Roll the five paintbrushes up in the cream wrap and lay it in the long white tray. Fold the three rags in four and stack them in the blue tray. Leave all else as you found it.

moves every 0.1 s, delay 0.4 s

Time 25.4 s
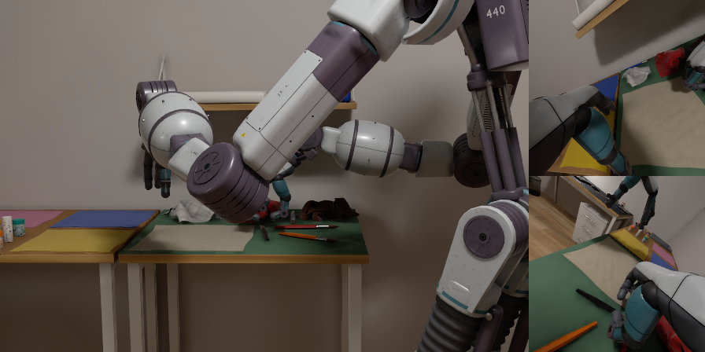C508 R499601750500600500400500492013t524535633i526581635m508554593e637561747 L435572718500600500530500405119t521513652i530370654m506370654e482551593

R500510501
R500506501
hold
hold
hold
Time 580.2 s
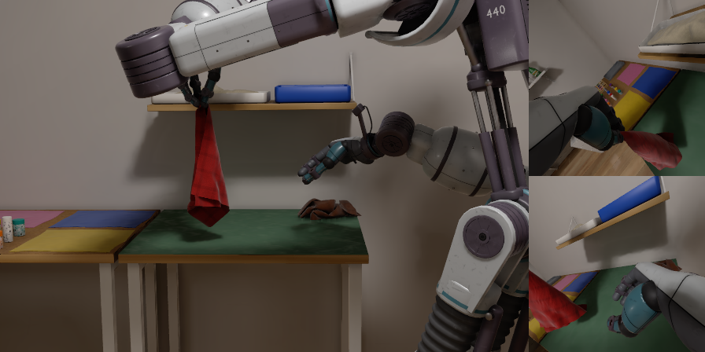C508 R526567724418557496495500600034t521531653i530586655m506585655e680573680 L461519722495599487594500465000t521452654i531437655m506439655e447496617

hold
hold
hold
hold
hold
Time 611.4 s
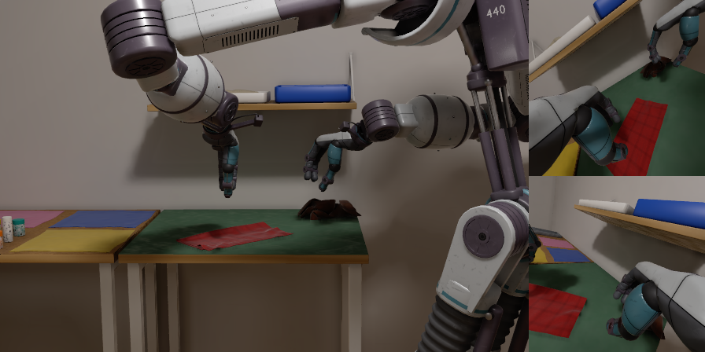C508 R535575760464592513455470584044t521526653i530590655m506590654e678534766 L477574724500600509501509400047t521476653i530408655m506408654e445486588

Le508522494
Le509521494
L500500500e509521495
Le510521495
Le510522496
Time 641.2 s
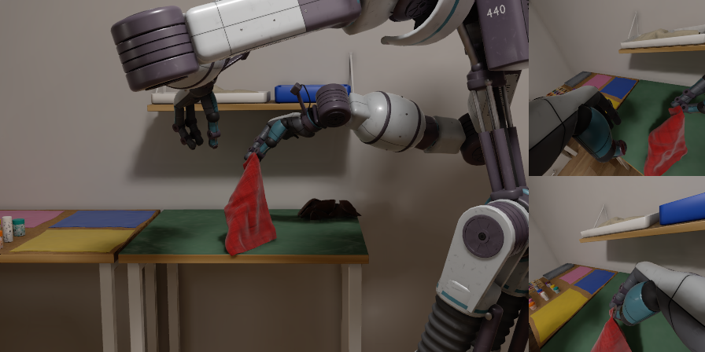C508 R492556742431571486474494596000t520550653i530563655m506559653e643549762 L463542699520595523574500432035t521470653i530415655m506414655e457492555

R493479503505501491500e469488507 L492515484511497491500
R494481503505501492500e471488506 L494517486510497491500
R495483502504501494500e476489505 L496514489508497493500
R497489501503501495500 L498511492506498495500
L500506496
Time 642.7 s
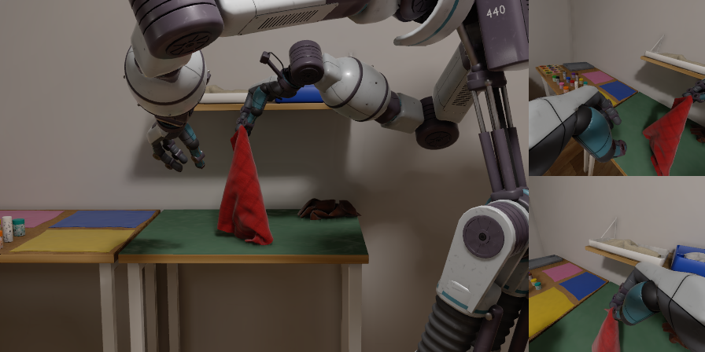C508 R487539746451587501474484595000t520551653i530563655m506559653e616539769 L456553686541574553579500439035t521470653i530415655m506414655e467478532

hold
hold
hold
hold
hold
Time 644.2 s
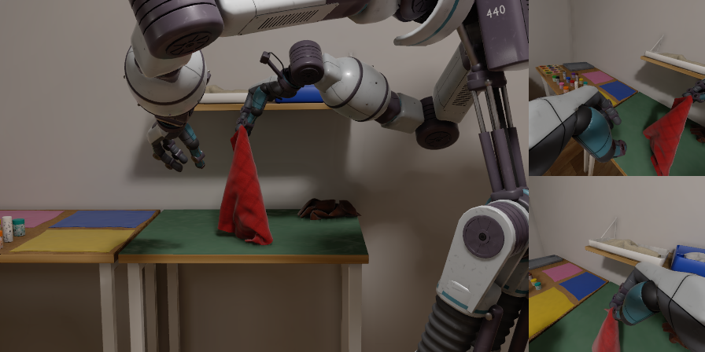C508 R487539746451587501474484595000t520551653i530563655m506559653e616539769 L456553686541574553579500439035t521470653i530415655m506414655e467478532

R495500496502496498500 L492504502502504498500
R493500496502494497500 L488506502503505497500
R493499496502493497500 L487506502503505497500
R493499495502493497500 L487506503503506497500
R494499494502493497500 L487506504503506497500
R493500494503493497500 L487507504503506497500
R492499494503492497500e495490506 L487507504503507496500e500523508
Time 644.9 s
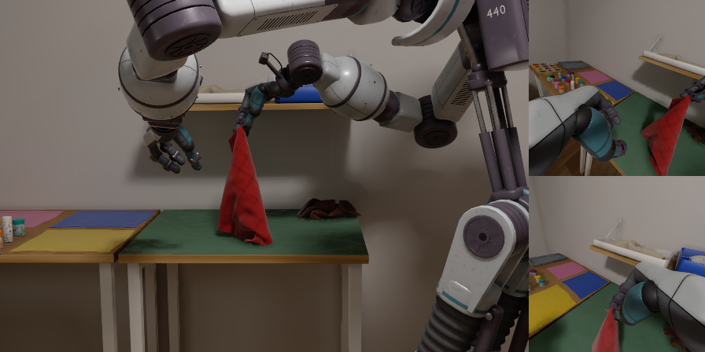C508 R485539744453588500469483594000t520551653i530563655m506559653e614538770 L453554687546572552576499435035t521470653i530415655m506414655e466479534

R491499493503490496500 L486508505504509495500e501533511
R490499492504489496500 L483509506505510495500e501537515
R490500490504488495500 L483511508505510495500
R490498490504488495500 L483509509506510495500
R490499490504488496500 L485511509505510495500
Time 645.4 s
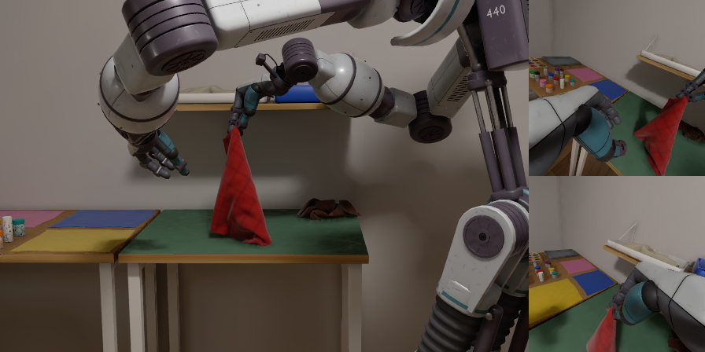C508 R481539741458591499455481587000t520551653i530563655m506559654e611534772 L447557689556566550568498426035t521470653i530415655m506414655e464487538

R491500490503488497500 L487511509504510495500
R492499489503487497500 L488509510503509495500
R493499490503487498500e497489506 L488510510502508495500
R493500490503487498500e498489506 L488510510501508495500
R493500490503487499500e498490505 L489510511501509495500
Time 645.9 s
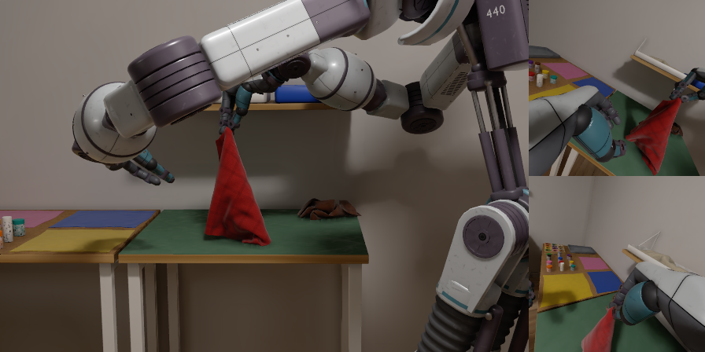C508 R476539736467595498436479574000t519551653i530563655m506560654e606528775 L439562693572554543552500414035t521470653i530415655m506414655e464506550

R493500489503486499500 L490510512501509495500
R494500489503486498500 L490511512501508495500
R494499489503487498500 L490509513502508495500
R494499488503487499500 L492509513502508495500
R495500488502487499500 L493510514501508496500
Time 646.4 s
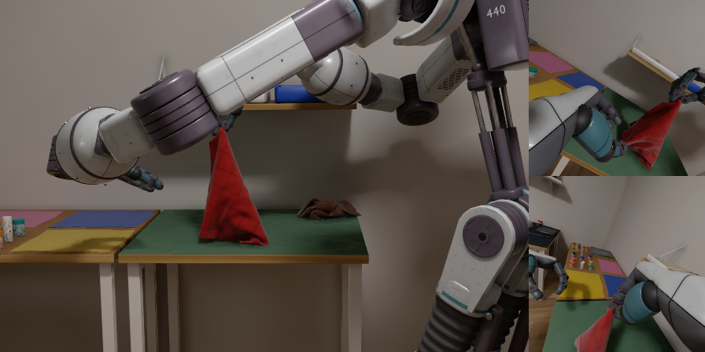C508 R472538730472596497419478555000t519551653i530563655m506560654e604523777 L433567698583545532537499407035t521470653i530415655m506414655e462518569

R495499489502488498500 L494509513501508496500
R496500491502490499500 L496507511501507496500
R497500494502492499500 L497506509501505497500
R499499496 L498503505500503499500
R500499498500498500500
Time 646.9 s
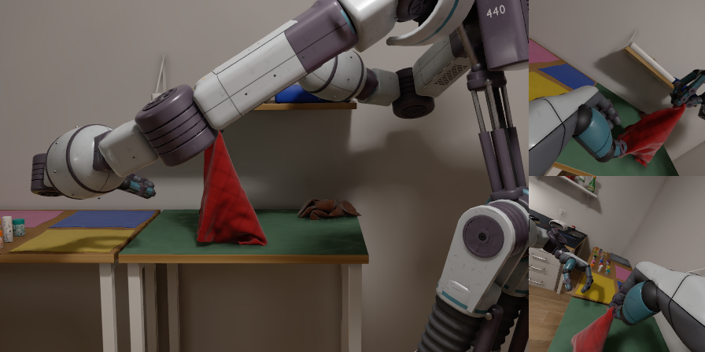C508 R469538724476597497408478531000t519551653i530563655m506560654e601519779 L429572705591535520522499402035t521470653i530415655m506414655e460525592

hold
hold
hold
hold
hold
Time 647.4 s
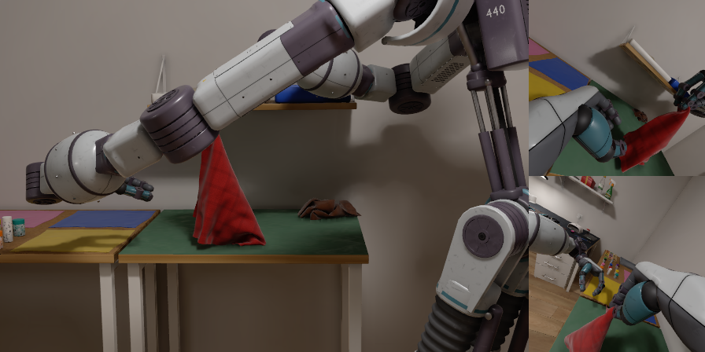C508 R467538721478598497404479519000t519551653i530563655m506560654e599516780 L427574708594531513514500401035t521470653i530415655m506414655e460525607

hold
hold
hold
hold
hold
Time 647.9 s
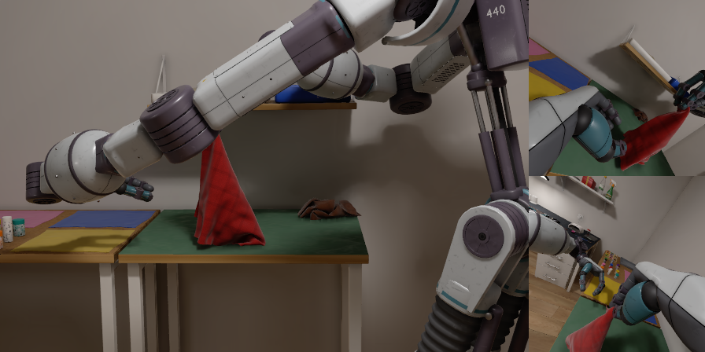C508 R468538721478598497404479519000t519551653i530563655m506560654e600516780 L427574708594531513514499401035t521470653i530415655m506414655e460525607

hold
hold
hold
hold
hold
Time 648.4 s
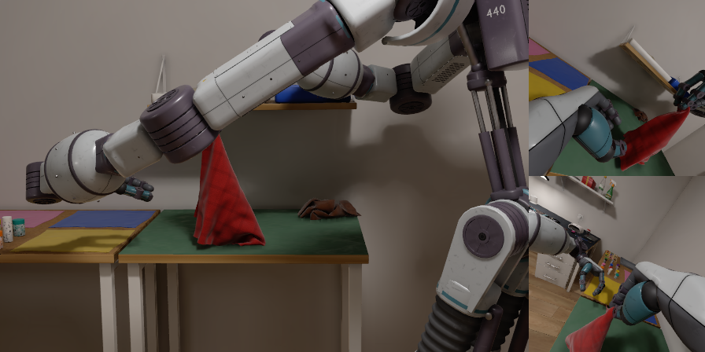C508 R468538721478598497404479519000t519551653i530563655m506560654e600516780 L427574708594531513514500401035t521470653i530415655m506414655e460525607

hold
hold
R503495501501500500500
R507489502502499500500
R512483504503498501500e506487509
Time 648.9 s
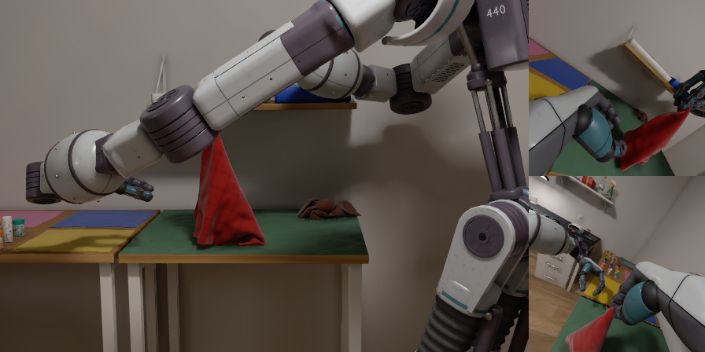C508 R468538721478598497404479519000t519551653i530563655m506560654e600516780 L427574708594531513514500401035t521470653i530415655m506414655e460525607

R515480505504498501500e509484511
R517478506504498500500
R519479506504497500500
R520483508504497500500
R520485509504497501500
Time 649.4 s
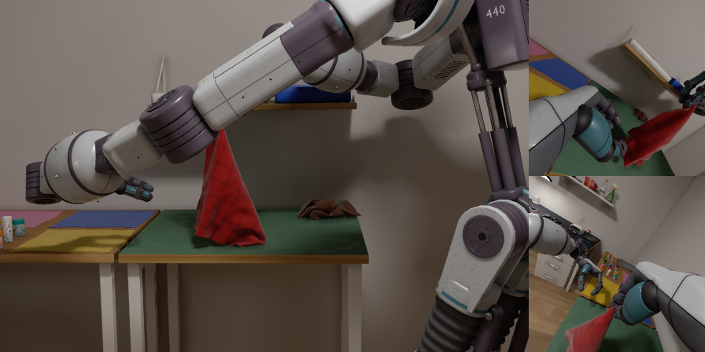C508 R471533722477597500404478516000t519551653i530563655m506560654e601513782 L427574708594531513514499401035t521470653i530415655m506414655e460525607

R521486510504497501500
R522488510503497500500
R523489511503497500500e524486511
R523490512503496500500
R524491513503496501500
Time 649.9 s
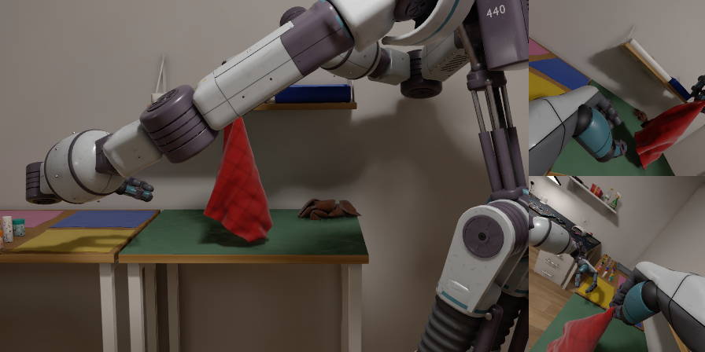C508 R482523726476597507404475510000t519551653i530563655m506560654e609506788 L427574708594531513514500401035t521470653i530415655m506414655e460525607

R524492513503497501500
R525494513503497500500
R524495513502497500500
R519498511502498500500
R513499508
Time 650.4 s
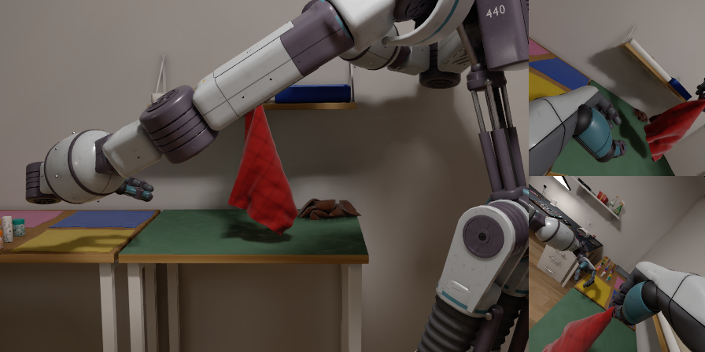C508 R495517733473596511404473502000t519551653i530563655m506560654e624500793 L427574708594531513514500401035t521470653i530415655m506414655e460525607

R506499505501499500500
hold
hold
hold
hold
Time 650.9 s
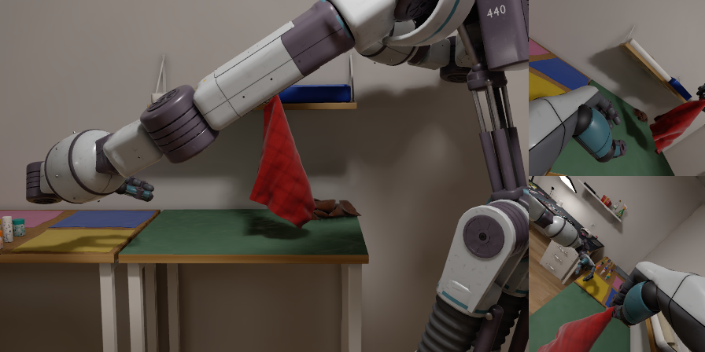C508 R505516738472595514404473497000t519551653i530563655m506560654e638496794 L428574708594531513514500401035t521470653i530415655m506414655e460525607

hold
hold
hold
hold
hold
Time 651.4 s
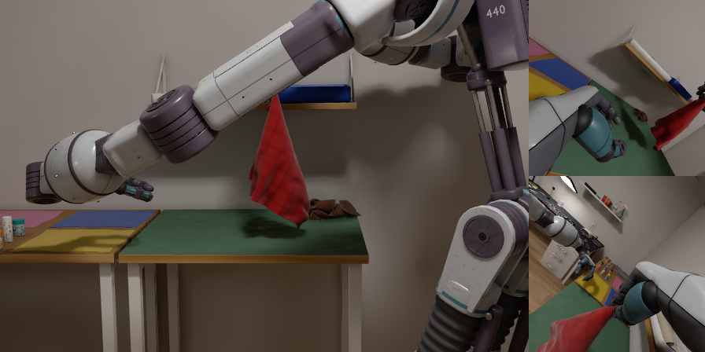C508 R505515739472595514404473497000t519551653i530563655m506560654e639496795 L427574708594531513514500401035t521470653i530415655m506414655e460525607

hold
hold
hold
hold
hold
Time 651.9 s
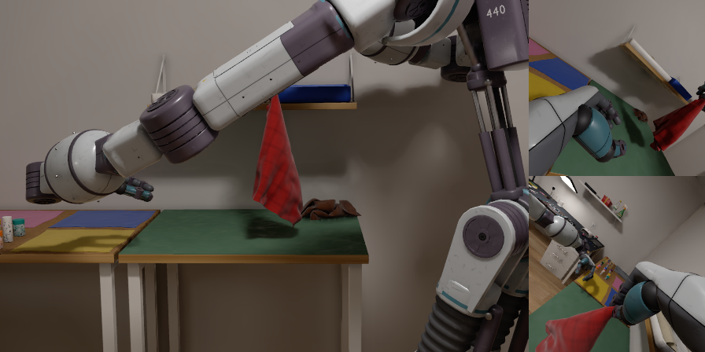C508 R505516739472595514404473497000t519551653i530563655m506560654e639496795 L427574708594531513514500401035t521470653i530415655m506414655e460525607

hold
hold
hold
hold
hold
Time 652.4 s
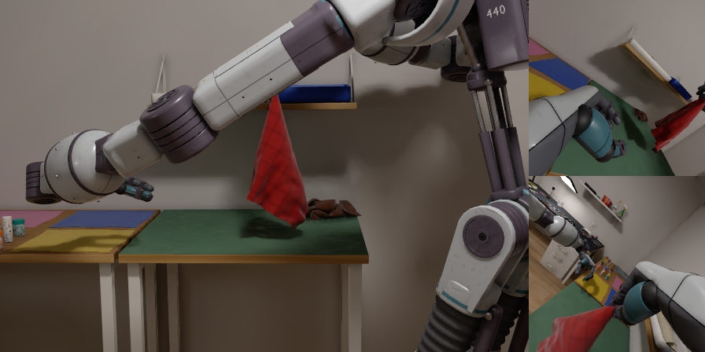C508 R505515739472595514404473497000t519551653i530563655m506560654e639496795 L427574708594531513514500401035t521470653i530415655m506414655e460525607

hold
hold
hold
hold
hold
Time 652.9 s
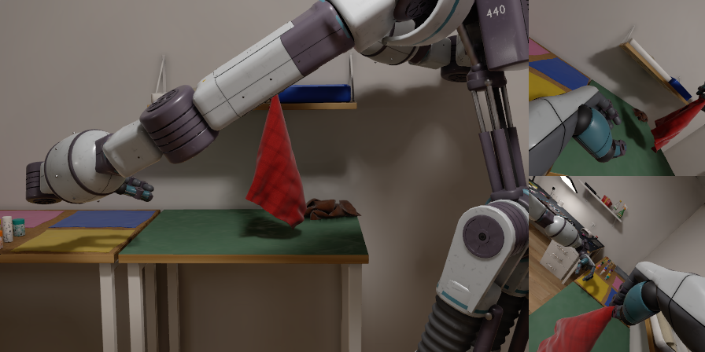C508 R505515739472595514404473497000t519551653i530563655m506560654e639496795 L427574708594531513514500401035t521470653i530415655m506414655e460525607

hold
hold
hold
hold
hold
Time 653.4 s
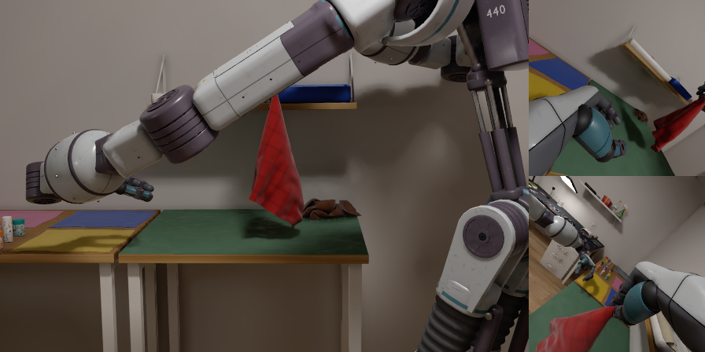C508 R505515739472595514404473497000t519551653i530563655m506560654e639496795 L427574708594531513514500401035t521470653i530415655m506414655e460525607

hold
hold
hold
hold
hold
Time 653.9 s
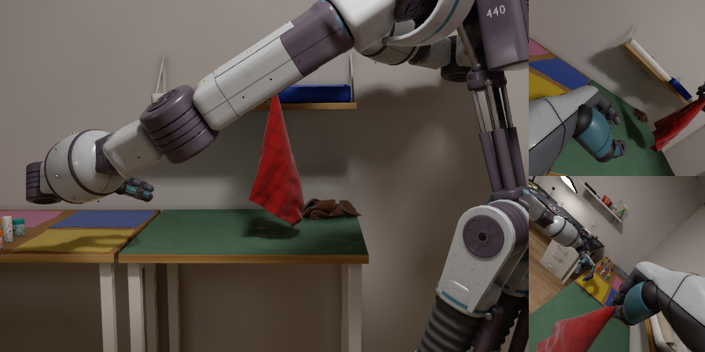C508 R505515739472595514404473497000t519551653i530563655m506560654e639496795 L427574708594531513514500401035t521470653i530415655m506414655e460525607

hold
hold
hold
hold
hold
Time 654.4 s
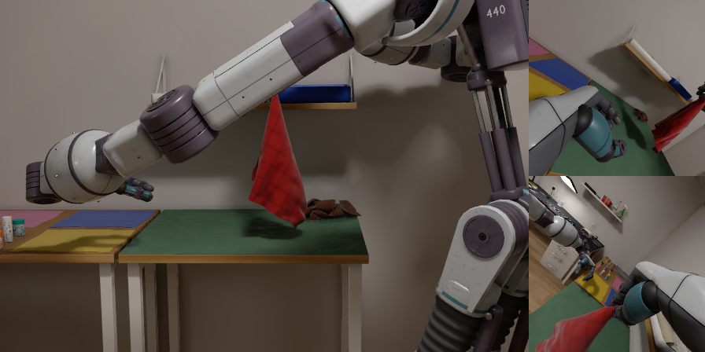C508 R505515739472595514404473497000t519551653i530563655m506560654e639496795 L427574708594531513514500401035t521470653i530415655m506414655e460525607

hold
hold
hold
hold
hold
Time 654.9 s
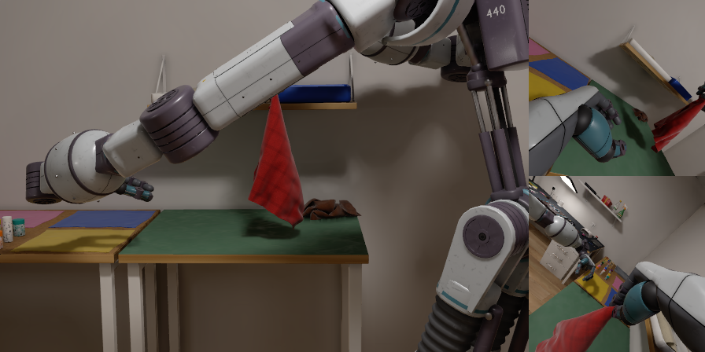C508 R505515739472595514404473497000t519551653i530563655m506560654e639496795 L427574708594531513514500401035t521470653i530415655m506414655e460525607

hold
hold
hold
hold
hold
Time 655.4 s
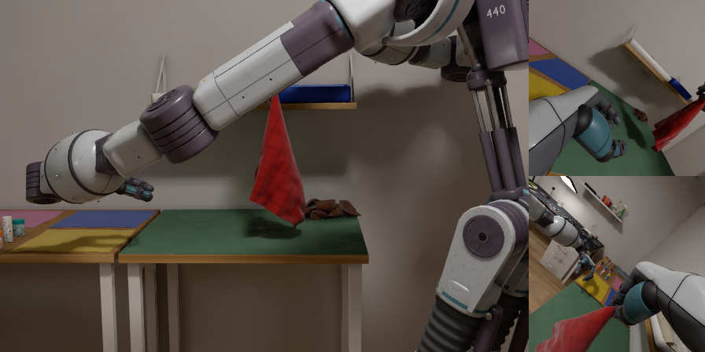C508 R505515739472595514404473497000t519551653i530563655m506560654e639496795 L427574708594531513514500401035t521470653i530415655m506414655e460525607

hold
hold
hold
hold
hold
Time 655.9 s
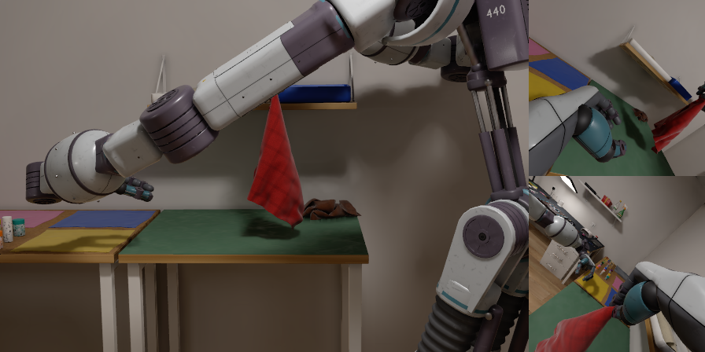C508 R505515739472595514404473497000t519551653i530563655m506560654e639496795 L427574708594531513514500401035t521470653i530415655m506414655e460525607

hold
hold
hold
hold
hold
hold
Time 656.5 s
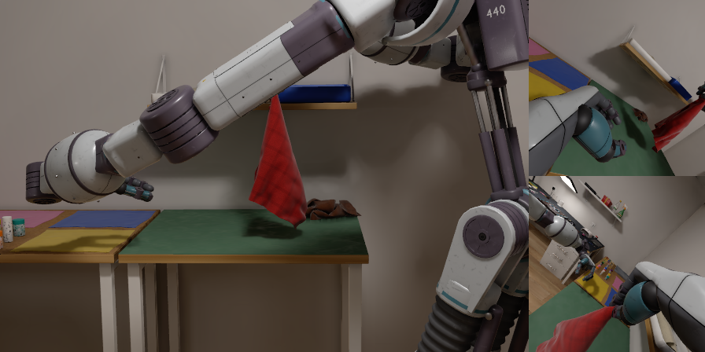C508 R505515739472595514404473497000t519551653i530563655m506560654e639496795 L427574708594531513514500401035t521470653i530415655m506414655e460525607

hold
hold
hold
hold
hold
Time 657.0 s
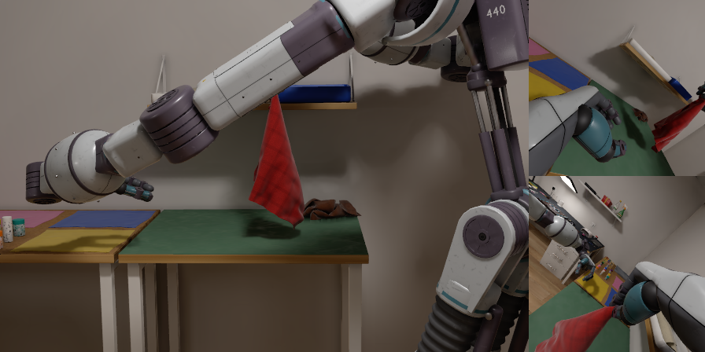C508 R505515739472595514404473497000t519551653i530563655m506560654e639496795 L427574708594531513514500401035t521470653i530415655m506414655e460525607

hold
hold
hold
hold
hold
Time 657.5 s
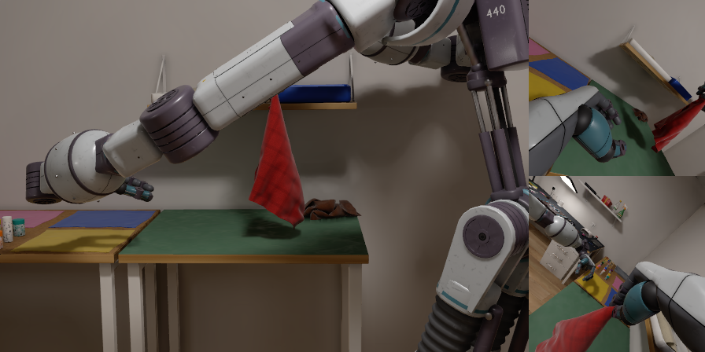C508 R505515739472595514404473497000t519551653i530563655m506560654e639496795 L427574708594531513514500401035t521470653i530415655m506414655e460525607

R499504499
R497509499500499500500e499501500
R494514498500498500500
R491516498500498500500
R490516497500498500500
R489515496500498500500
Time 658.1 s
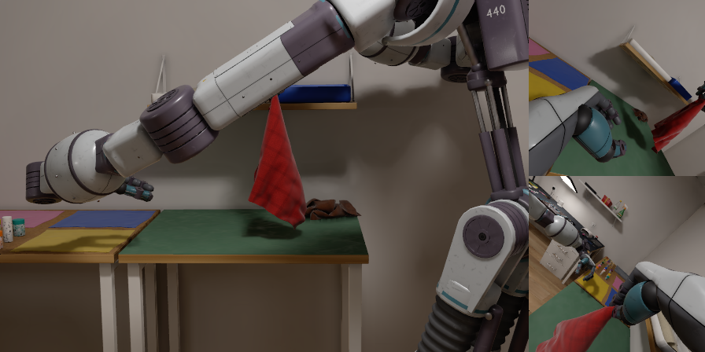C508 R505517738472595514404473497000t519551653i530563655m506560654e639496794 L428574708594531513514500401035t521470653i530415655m506414655e460525607

R487514494500498499500
R485513493501498499500
R484512493501498499500
R483511492501498499500
R483510491501498499500
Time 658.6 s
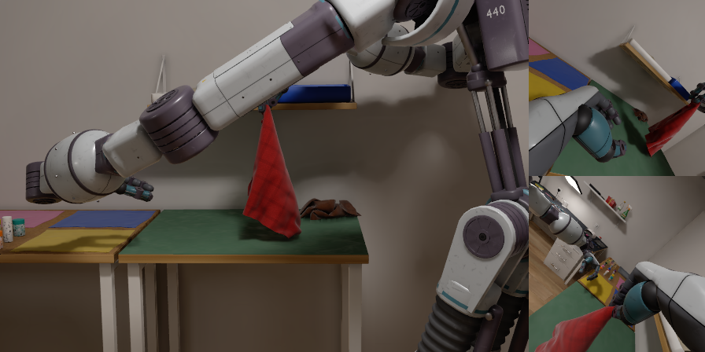C508 R499525737472595513404473493000t519551653i530563655m506560654e636500793 L427574708594531513514500401035t521470653i530415655m506414655e460525607

R482509491502498500500
R482509491502498500500e480502496
R483508491501498499500e480501496
R482507491501498499500
R482508491501498499500
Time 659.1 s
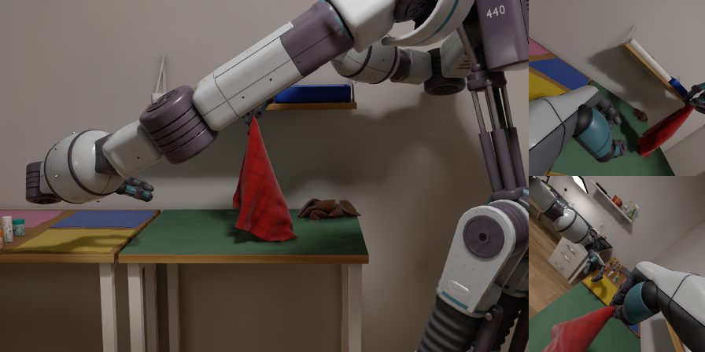C508 R490531733474596513404475489000t519551653i530563655m506560654e626505791 L427574708594531513514499401035t521470653i530415655m506414655e460525607

R482507492501498499500
R482506491501498500500
R482507491501498500500
R483506491501498499500
R483505491501498499500
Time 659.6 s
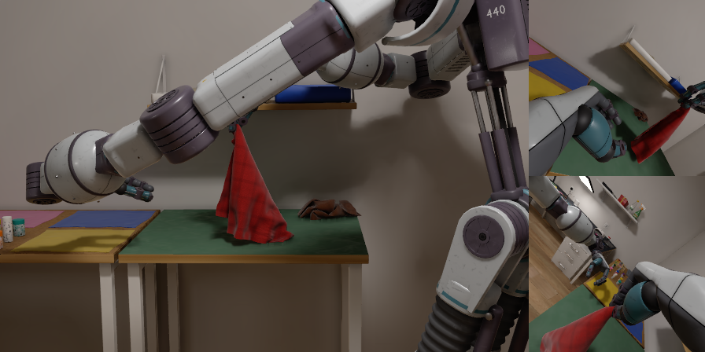C508 R480536728475596515404477485000t519551653i530563655m506560654e614507789 L428574708594531513514499401035t521470653i530415655m506414655e460525607

R483504492502498500500
R486503493e485498496
R490502496500499500500e490497497
R496501497
R499500499500500500500
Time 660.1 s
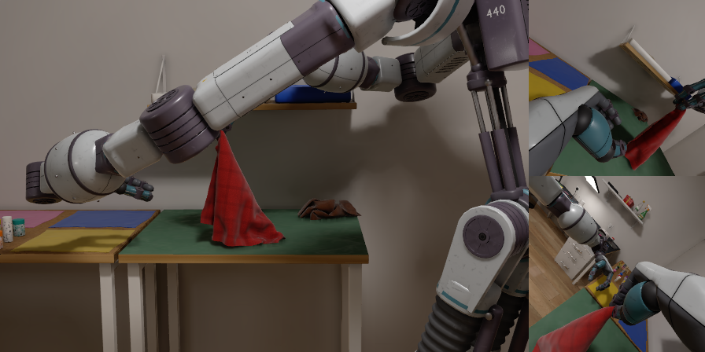C508 R471539723476596516404479481000t519551653i530563655m506560654e604508785 L427574708594531513514500401035t521470653i530415655m506414655e460525607

hold
hold
hold
hold
hold
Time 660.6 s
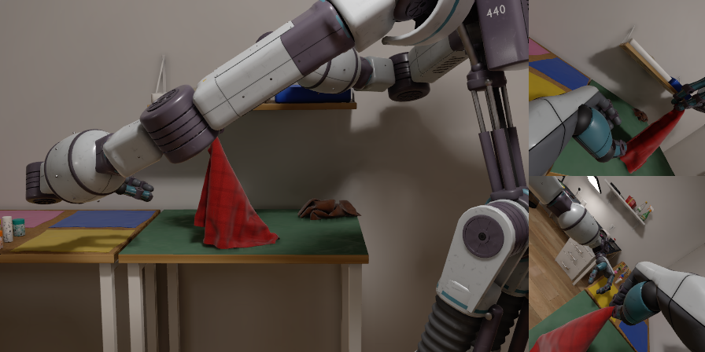C508 R467540722476596516404480480000t519551653i530563655m506560654e599508784 L428574708594531513514499401035t521470653i530415655m506414655e460525607

hold
hold
hold
hold
hold
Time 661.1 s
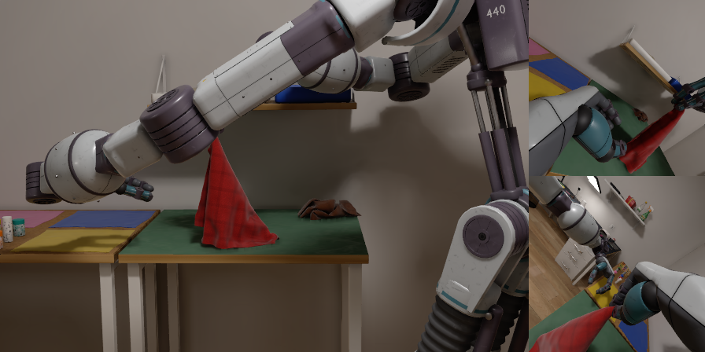C508 R467540722476596516404479480000t519551653i530563655m506560654e599508784 L427574708594531513514500401035t521470653i530415655m506414655e460525607

hold
L501501500t500499500m500501500
L505504501501497500500
L510508501501493499500t500494499i500503499m500502499
L516513501501489498500t500498500i500501500m500502500e510512463
L521515502501486498500t500498500i500501500
L524518502501484498500t501494498i500504499m500503499
L525519503502483498500t500500501i500501500m500501500
L525519503502483497500t500499500m500501500e529524461
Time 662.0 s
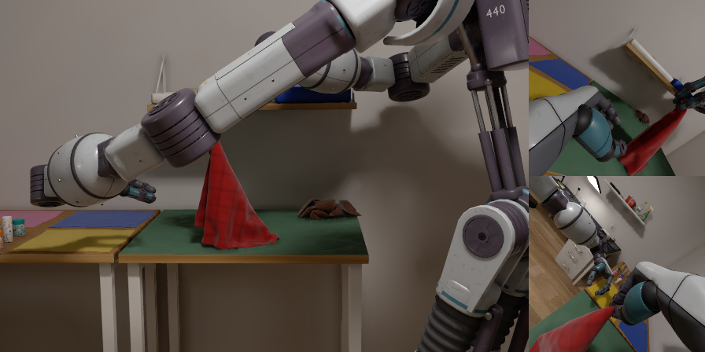C508 R467540722476596516404479480000t519551653i530563655m506560654e599508784 L430576709594530518519500402032t521468653i530415654m506415655e461527602

L524518503501484497500t500496500i500502500m500502500e531525466
L520515502501487498500t500501500i500499500m500501500e526519475
L513509502501490499500i500500501m500499500e518511483
L506504501m500499500e509505491
L503504500m500499500e503503497
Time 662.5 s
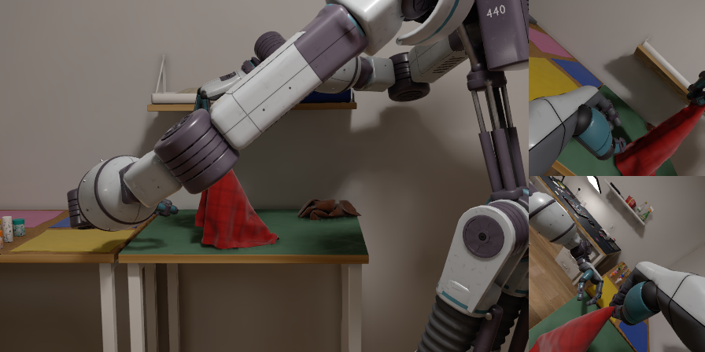C508 R467540722476596516404479480000t519551653i530563655m506560654e599508784 L442585711586526544545501411027t522465653i530418654m506418654e471537580

Le501501500
Li500500499
hold
L501501500
hold
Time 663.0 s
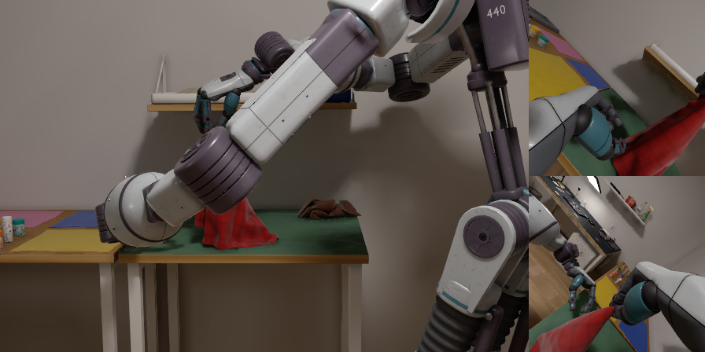C508 R467540722476596516404480480000t519551653i530563655m506560654e599508784 L448590712579525556558500418027t521466653i530418655m506418654e479543572

hold
L500500500500499500500
hold
R501500500
hold
